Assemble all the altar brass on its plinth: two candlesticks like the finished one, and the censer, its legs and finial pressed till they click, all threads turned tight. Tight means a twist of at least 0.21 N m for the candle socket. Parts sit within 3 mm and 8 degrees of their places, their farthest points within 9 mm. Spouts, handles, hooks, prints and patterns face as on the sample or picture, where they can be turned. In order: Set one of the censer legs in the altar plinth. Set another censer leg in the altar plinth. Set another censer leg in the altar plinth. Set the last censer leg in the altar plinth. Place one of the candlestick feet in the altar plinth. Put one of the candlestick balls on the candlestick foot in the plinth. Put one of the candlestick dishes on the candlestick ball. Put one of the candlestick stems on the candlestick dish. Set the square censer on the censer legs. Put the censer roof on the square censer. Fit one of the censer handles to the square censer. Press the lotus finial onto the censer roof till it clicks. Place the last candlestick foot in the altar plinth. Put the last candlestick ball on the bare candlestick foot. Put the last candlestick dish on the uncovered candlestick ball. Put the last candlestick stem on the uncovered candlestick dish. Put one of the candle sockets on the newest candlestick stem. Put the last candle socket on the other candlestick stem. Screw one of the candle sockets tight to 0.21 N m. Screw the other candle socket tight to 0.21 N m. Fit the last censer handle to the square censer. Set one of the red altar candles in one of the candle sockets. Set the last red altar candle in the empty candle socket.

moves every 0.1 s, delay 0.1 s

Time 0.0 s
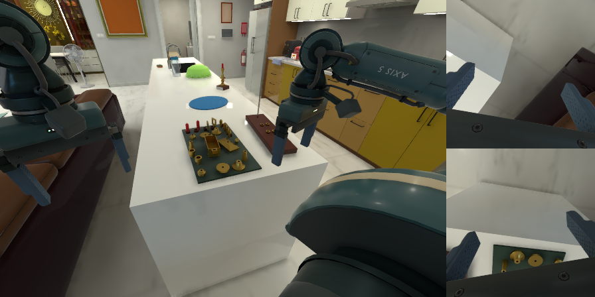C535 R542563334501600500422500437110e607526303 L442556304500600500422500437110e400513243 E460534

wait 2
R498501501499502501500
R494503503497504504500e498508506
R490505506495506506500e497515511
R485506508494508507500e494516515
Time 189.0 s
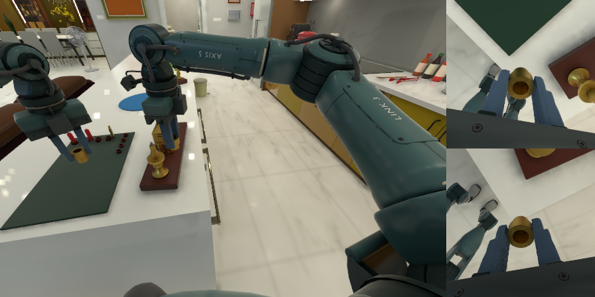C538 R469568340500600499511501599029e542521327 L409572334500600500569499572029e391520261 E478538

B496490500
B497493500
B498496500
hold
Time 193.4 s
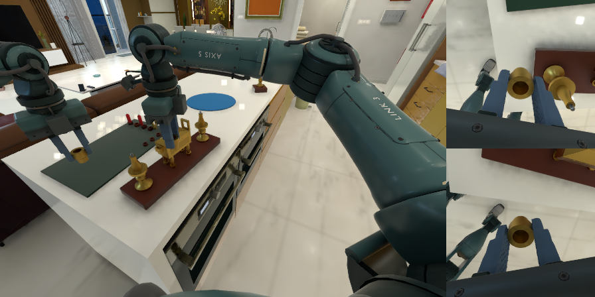C538 R469568340500600499511501599029e542521327 L409572334500600501569499572029e390520261 E478538

B509458539
B509457539
B509458538
B509458538
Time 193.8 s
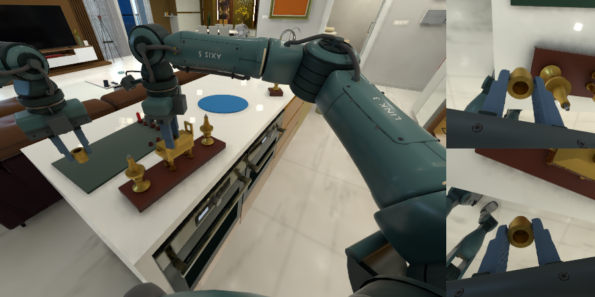C538 R469568340500600499511501599029e542521329 L409572334500600501569499572029e392520261 E478538

B509458538
B509458538
B509458539
B509458538
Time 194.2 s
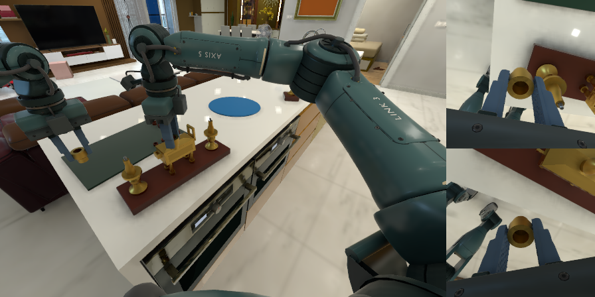C538 R469568340500600499511501599029e542521327 L409572334500600501569499572029e390520261 E478538

B509459538
B509459537
B509460537
B509460536
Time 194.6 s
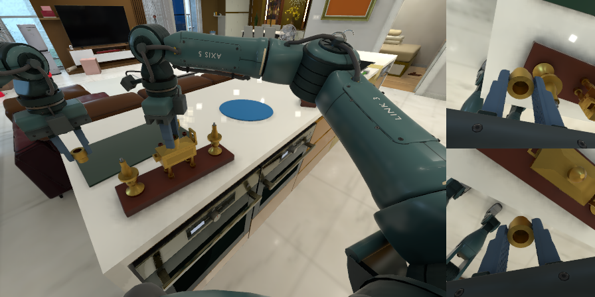C538 R469568340500600499511501599029e542521328 L409572334500600501569499572029e391520261 E478538

B509460536
B508461536
B508462536
B508462535
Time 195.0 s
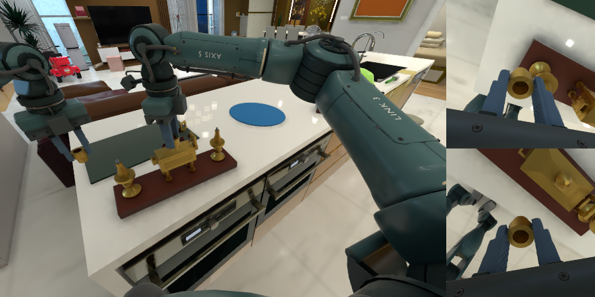C538 R469568340500600499511501599029e542521328 L409572334500600500569499572029e391520261 E478538

B508463533
B508464532
B507465532
B507465532
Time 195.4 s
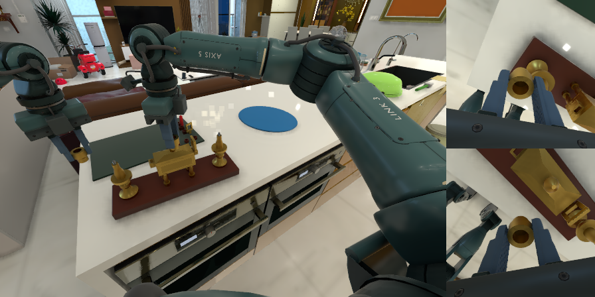C538 R469568340500600499511501599029e542521328 L409572334500600501569499572029e391520261 E478538

B507466531
B507468530
B507469529
B506469528
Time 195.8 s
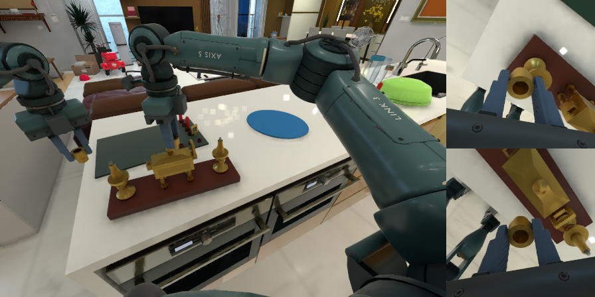C538 R469568340500600499511501599029e542521327 L409572334500600501569499572029e390520261 E478538

B506470527
B506472526
B506473525
B505474523
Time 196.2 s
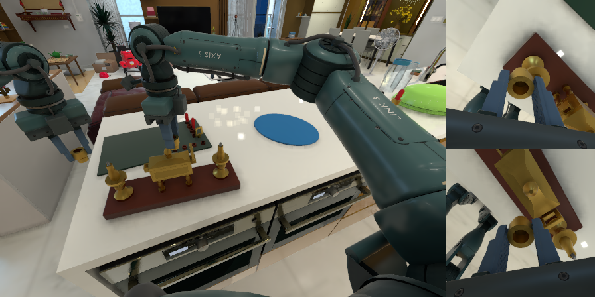C538 R469568340500600499511501599029e542521328 L409572334500600501569499572029e391520261 E478538

B505475522
B505476522
B504478521
B504479519
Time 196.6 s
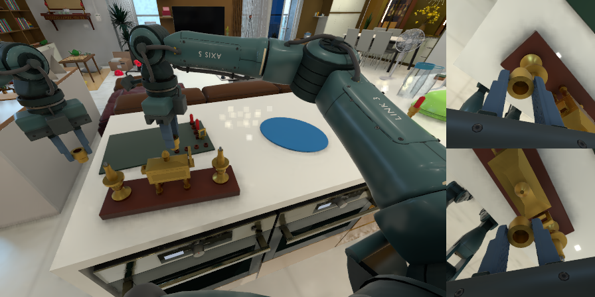C538 R469568340500600499511501599029e542521328 L409572334500600501569499572029e391520261 E478538

B504481517
B504482516
B503483515
B503485514
